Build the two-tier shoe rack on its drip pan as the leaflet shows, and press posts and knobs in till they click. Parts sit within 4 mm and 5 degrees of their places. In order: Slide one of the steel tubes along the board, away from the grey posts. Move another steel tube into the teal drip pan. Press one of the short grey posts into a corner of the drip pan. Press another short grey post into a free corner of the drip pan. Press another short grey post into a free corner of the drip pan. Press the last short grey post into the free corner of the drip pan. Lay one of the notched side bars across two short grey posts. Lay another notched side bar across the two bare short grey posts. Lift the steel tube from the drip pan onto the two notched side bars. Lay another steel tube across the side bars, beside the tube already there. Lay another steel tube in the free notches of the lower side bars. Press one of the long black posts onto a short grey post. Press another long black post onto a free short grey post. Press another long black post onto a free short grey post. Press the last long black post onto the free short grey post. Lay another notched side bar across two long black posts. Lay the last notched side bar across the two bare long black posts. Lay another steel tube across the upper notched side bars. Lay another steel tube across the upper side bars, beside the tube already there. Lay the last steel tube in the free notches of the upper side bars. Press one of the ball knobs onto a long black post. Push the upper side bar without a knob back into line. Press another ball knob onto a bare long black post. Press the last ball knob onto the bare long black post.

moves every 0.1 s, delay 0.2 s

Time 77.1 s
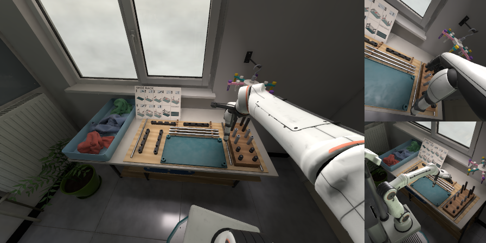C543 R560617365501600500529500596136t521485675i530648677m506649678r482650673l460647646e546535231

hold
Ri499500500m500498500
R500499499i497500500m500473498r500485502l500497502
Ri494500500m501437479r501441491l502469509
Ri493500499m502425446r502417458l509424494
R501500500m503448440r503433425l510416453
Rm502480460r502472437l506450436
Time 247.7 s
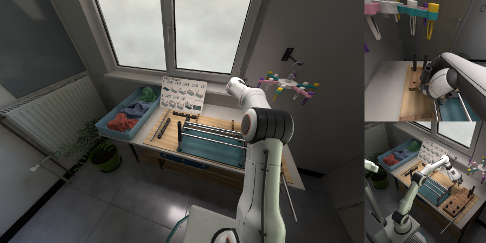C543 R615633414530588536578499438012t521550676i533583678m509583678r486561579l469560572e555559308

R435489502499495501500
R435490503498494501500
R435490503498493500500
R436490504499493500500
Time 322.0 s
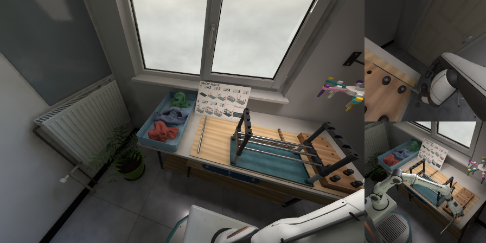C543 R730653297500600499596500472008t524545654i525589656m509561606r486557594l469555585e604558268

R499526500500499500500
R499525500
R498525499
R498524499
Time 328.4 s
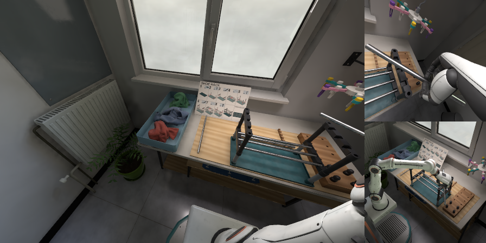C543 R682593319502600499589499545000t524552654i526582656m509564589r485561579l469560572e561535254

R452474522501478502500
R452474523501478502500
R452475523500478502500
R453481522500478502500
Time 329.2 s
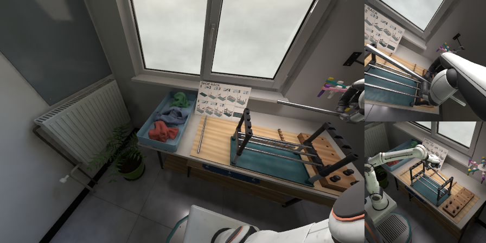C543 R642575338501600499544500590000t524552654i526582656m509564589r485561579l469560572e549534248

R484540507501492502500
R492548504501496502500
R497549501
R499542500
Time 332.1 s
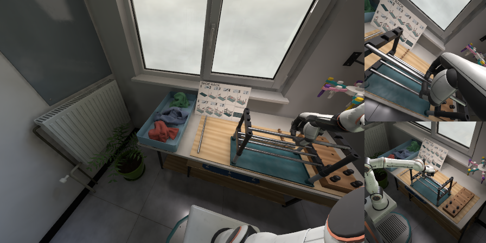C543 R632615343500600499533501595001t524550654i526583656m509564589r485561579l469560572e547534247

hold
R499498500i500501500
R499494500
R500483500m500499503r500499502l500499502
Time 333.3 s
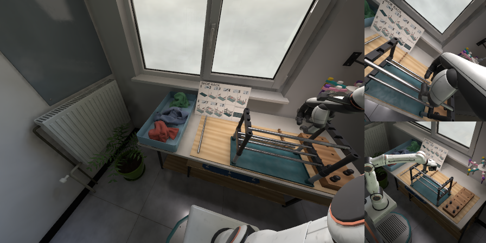C543 R635602350499600494532506594005t525547654i526586656m509562603r486557592l469557582e555534254

R512550538493499502500r500500501
R512551539493499502500l501499501
R512552539493499502500l501499501
R512552538493499501500l501499501
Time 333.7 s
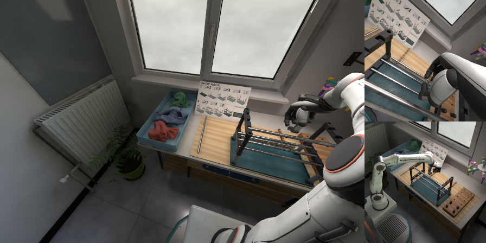C543 R640621365494598481531520593006t525547654i526586656m509562605r486557593l469556583e571541273

R511552538494499501500
R511553535495499501500
R509555529495499501500
R506556520
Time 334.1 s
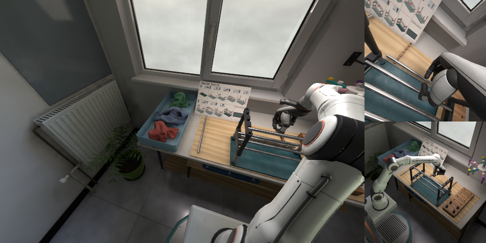C543 R645644381491595469528532590006t525547654i526586656m509562605r486557594l470555584e584556293

R503554511499500500500
R502542504
R501531501
R500516499
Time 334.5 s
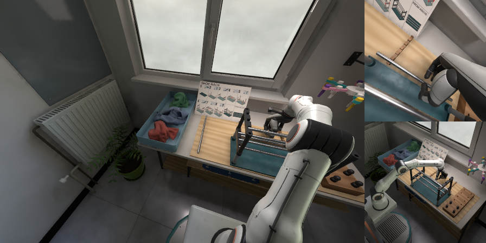C543 R647667389489592463527538588006t525547654i526586656m509562605r486557594l470555584e590569302

hold
hold
hold
hold
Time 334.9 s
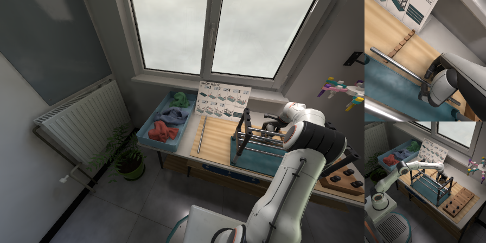C543 R647674389490593464527537589006t525547654i526586656m509562605r486557594l470555584e590569303

R500506497
R500514496500499500500
R500515496
R500511498
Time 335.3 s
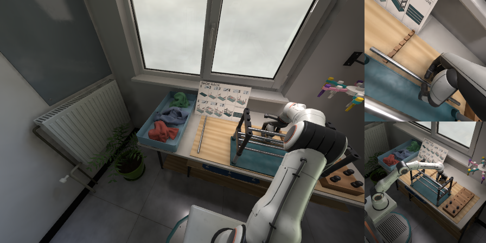C543 R648676389490593464527537589006t525547654i526586656m509562605r486557594l470555584e591570303

hold
R499502499i499499501
Ri499500501
hold
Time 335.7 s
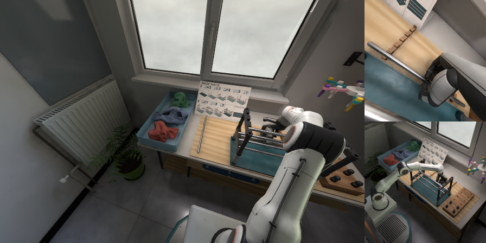C543 R648680388490593464527537589006t525547654i526586656m509562605r486557594l470555584e591571303

hold
R499500498t500505500i501495500
hold
R498500498i500500499
Rt500498500
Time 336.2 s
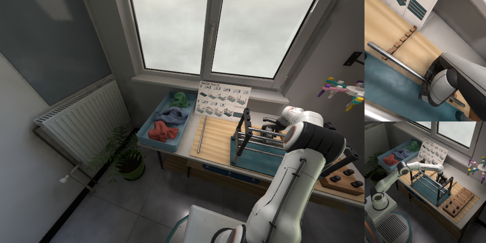C543 R648679388491593465527536589001t525551654i525585658m509562605r486557594l470555584e591570303

Rt500503498i501493497m500500499r500500498l500500499
Rt501508496i502487495m500500495r500500496l500500497
Rt501513494i503483493r500500496l501501496
R499499498m500500495r500500496l501501496
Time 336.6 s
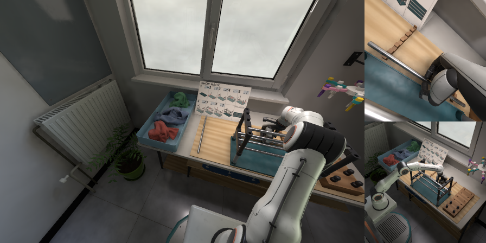C543 R647680388491593465527537589000t525552653i525584656m509562603r486557592l470555583e591570303

R499496498m500500496r500500496l501501496
R499493498m500500496r500500496l501501497
R499490498m500500496r500501496l500501497
R499488499m500500496r500501496l500501497
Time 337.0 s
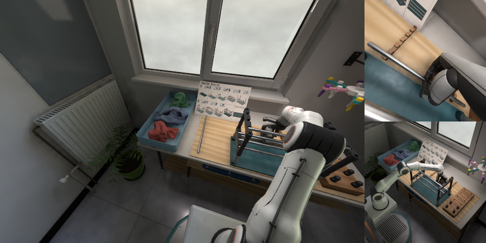C543 R647679388490593464527537589000t525552653i525583656m509562597r486557586l470557578e591570303

R500487499t502512495m500500496r500501496l500501497
R500487500m500501496r499501497l500501497
R499492500
R499497500m500502498r499502498l500501499
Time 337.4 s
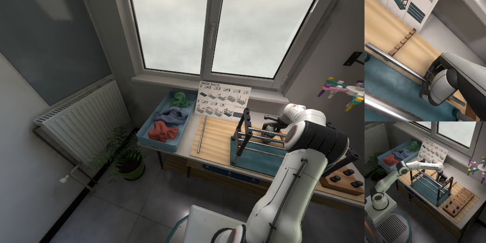C543 R647674388491593464527537589000t525552653i526583656m509562591r486558582l469558574e590568302

hold
hold
Rr500502499
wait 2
R499488499
R499476499
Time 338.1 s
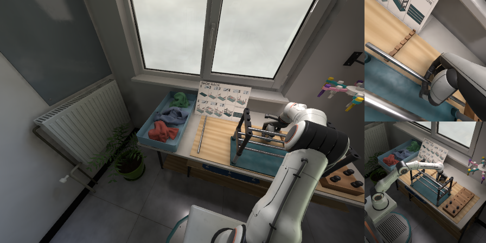C543 R647673388490593464527537589000t525552653i526583656m509564589r486561580l469559573e590568302

R500463499
R500456499
R500450499500500500500
R499445500
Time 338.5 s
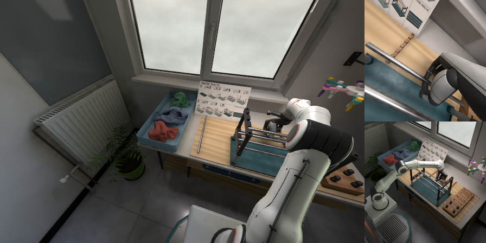C543 R647662388491593465527537589000t525552653i526583656m509564589r486561580l469559573e588564299

R499443500
R499443499
R500444499
R501444498500500500500
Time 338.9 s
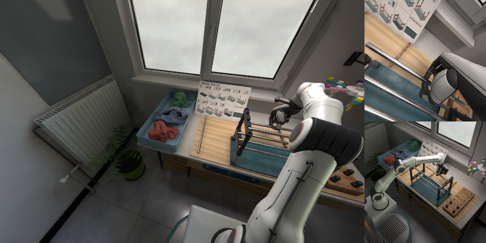C543 R647639388491593465527536589000t525552653i526583656m509564589r486561580l469559573e586561297

R504447496502500500500
R507451493503500500500
R507460487504500500500
R503469480504500499500
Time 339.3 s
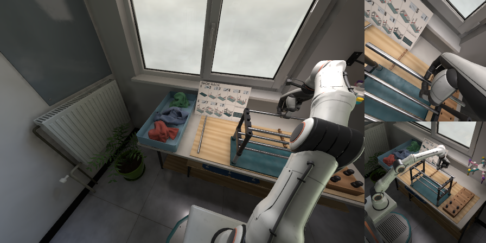C543 R649615387491594468528533590000t525552653i526583656m509564589r486561580l469559573e587561297

R495475471504500499500
R486480466504501499500
R480483459503501499500
R478484457503500500500
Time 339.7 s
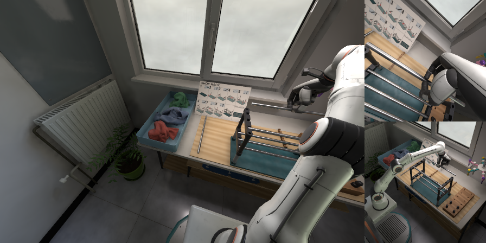C543 R649603378493596474528527592000t525552653i526583656m509564589r486561580l469559573e580549284

R481487461502500500500
R484492467501500500500
R488502477501500500500
R492512484
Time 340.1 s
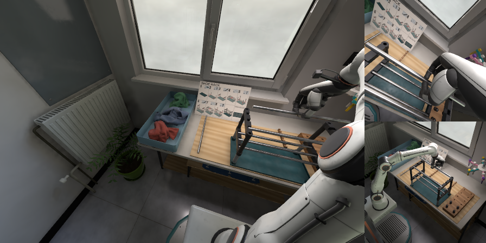C543 R641597361493597479529522593000t525552653i526583656m509564589r486561580l469559573e568539268

R496521491
R498523497
R499519499
R500513499
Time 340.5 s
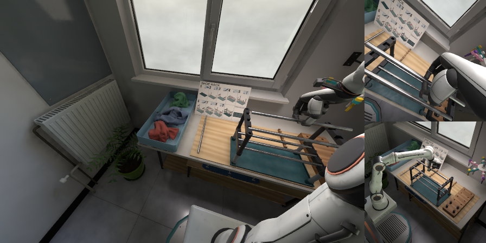C543 R638604355493598479529522593000t525552653i526583656m509564589r486561580l469559573e564537264

R500506499
hold
hold
hold
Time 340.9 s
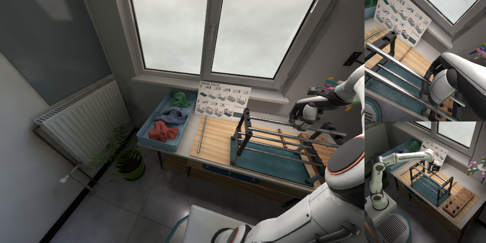C543 R638609355493598479529522593000t525552653i526583656m509564589r486561580l469559573e564537264

hold
R498503499500501499500
R497507499500501498500
R498508499500501498500
R499508499
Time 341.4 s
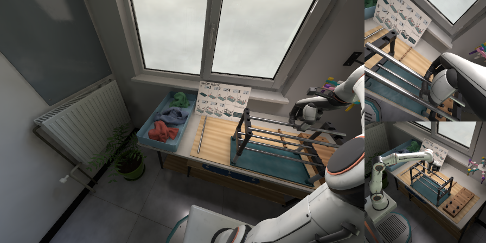C543 R637610355494598479530522593000t525552653i526583656m509564589r486561580l469559573e563537263

R500508499
R500507499
R500504499
hold
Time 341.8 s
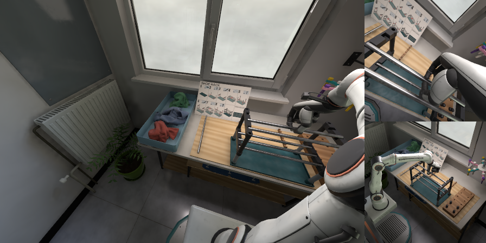C543 R637614355495598479530522593000t525552653i526583656m509564589r486561580l469559573e563537263

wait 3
R499500499t501506498i501493497
R499501499t500501500i500499500
Rt500499500i500501500
Rt500499500i500501500
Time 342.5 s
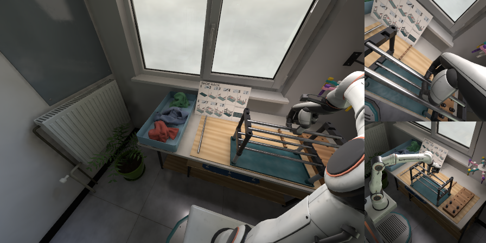C543 R637615355495598479530521593001t525552654i525583657m509564589r486561580l469559573e563537263

Rt500498499i500502499
Rt500498499i500502499
R500499500t500496500i499504500
R500494500t500497500m500500501r500500501l500500501
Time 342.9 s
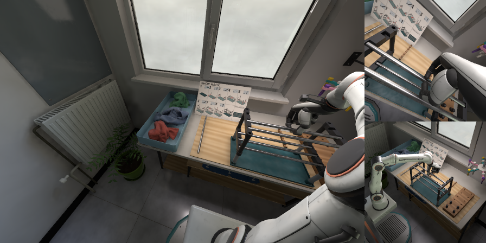C543 R637615355495598479530521593004t524549654i525585656m509564589r486561580l469559573e563537263

R499482500t500498501i500502500m500499507r500500504l500500504
R498469500t500499501m500497510r500497508l501497507
R494460503500503500500t500499501m499498511r500498505l501498504
R487459507500506499500m499499508r500497506l501498506
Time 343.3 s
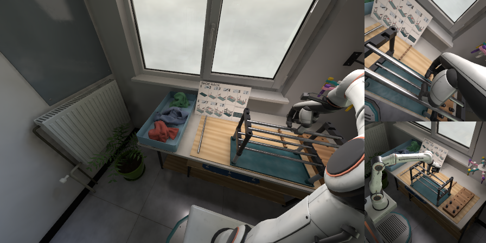C543 R637610355495598479531521593009t524546654i525589656m509563594r486561583l469559575e563537263

R476469514501510499500m500500503r500497505l501499506
R466482520501515498500m500501503r500498505l501498504
R457497524501519498500r500500503l500500502
R451507527502521497500r500501502l500500501
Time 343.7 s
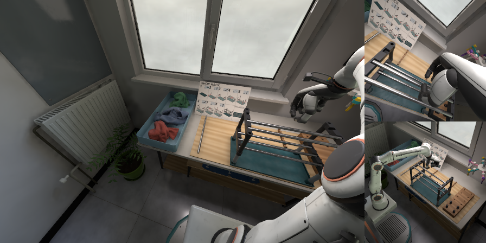C543 R630595360494598481542520589009t524545655i525589656m509561603r486556591l470556583e558536261

R449513528502522497500m500500501
R449514528502522497500
R449515529502523498500
R447515530502524498500
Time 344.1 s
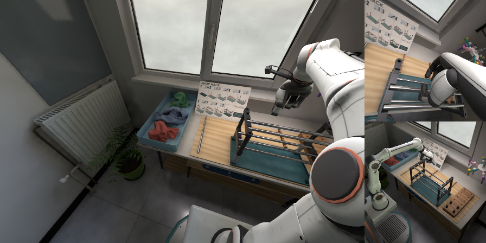C543 R609599372494599486569514571009t524545655i525589656m509562605r486557593l469556585e552535260

R445516531502524497500
R445516531502525497500
R445517531501525498500
R446518531501524498500
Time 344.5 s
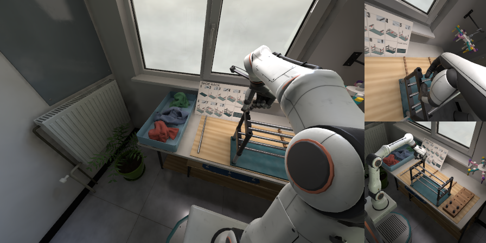C543 R586605386495600492591508541009t524545655i525589656m509562605r486557593l469556585e549538273

R447523530501524498500
R449528529501523498500
R453536527501521499500
R459543524501518499500
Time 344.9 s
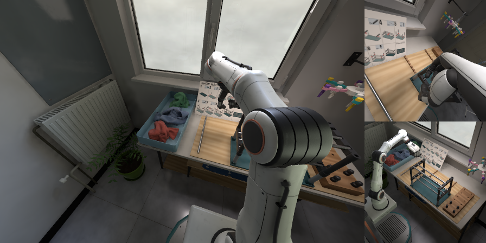C543 R562614400499600497600502505009t524545655i525589656m509562605r486557593l469556585e541549295

R467551519501515499500
R475557514501512500500
R483562510501509501500
R491563506501505501500
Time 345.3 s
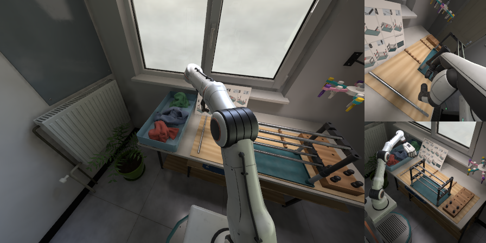C543 R545634410502600499598498479009t524545655i525589656m509562605r486557593l469556585e532566313

R497562502501502501500
R500560499
R501550498
R502537499
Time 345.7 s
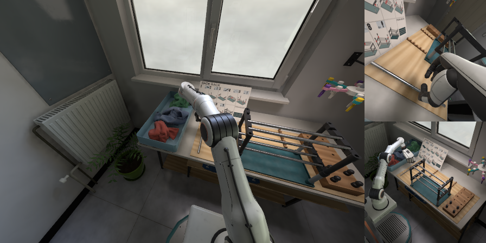C543 R541661413503600500596497473009t524545655i525589656m509562605r486557593l469556585e530575320

R502520499
R502507499
hold
hold
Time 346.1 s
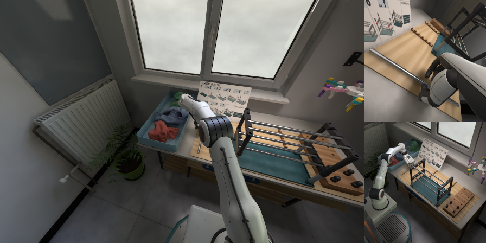C543 R541676413502600500596498473009t524545655i525589656m509562605r486557593l469556585e529579321

hold
hold
hold
R502499498
hold
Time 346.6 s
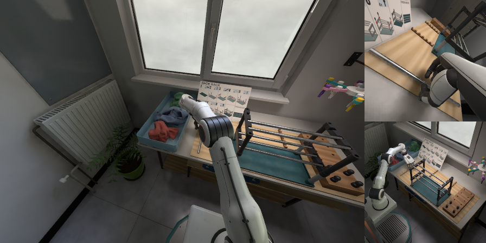C543 R541675413502600500596498473009t524545655i525589656m509562605r486557593l469556585e529578321

hold
hold
R501506497
R501514496
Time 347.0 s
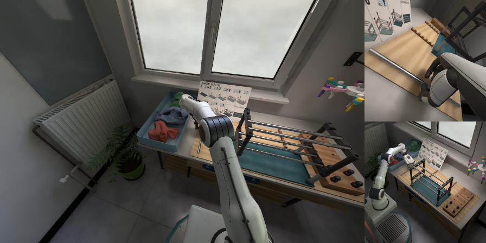C543 R541675413502600500596499473009t524545655i525589656m509562605r486557593l469556585e530578321

R501515496
R500510498
R500505499
hold
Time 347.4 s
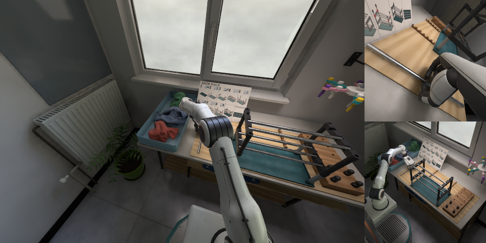C543 R541681412502600500596498473009t524545655i525589656m509562605r486557593l469556585e529580322

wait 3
R500500500t500505500i500496501
R500500501
Ri500495500
Rt500502500i501495500
